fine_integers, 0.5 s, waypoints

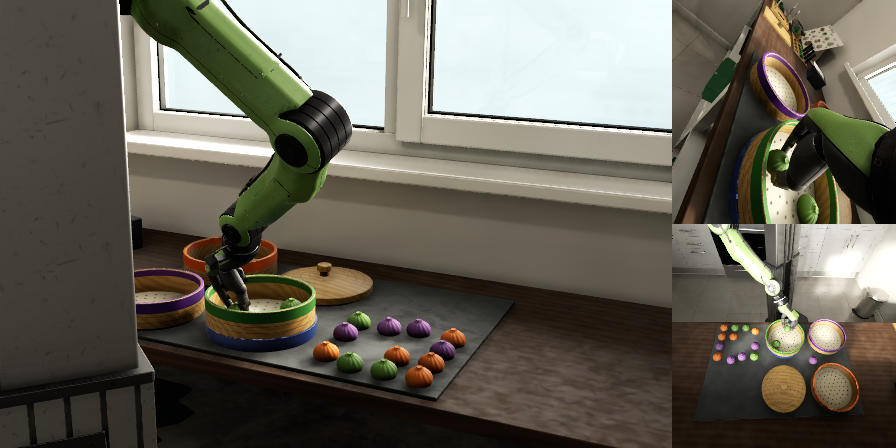R 234 -370 71, 8 -30 -95, 96 27 -1, 18, tips 15 23 124, 15 69 126, 6 44 66, -10 42 59. Camera -1253 105 668, 88 -39 -28, -41 -91 1
23448,-37050,7138,17428,22988,-2798,1833,1495,2325,12446,1480,6888,12572,639,4427,6623,-991,4212,5855

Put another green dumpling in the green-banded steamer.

23359,-37015,6042,17503,22884,-2820,1800,1495,2234,12443,1489,6983,12572,636,4438,6629,-986,4136,5930
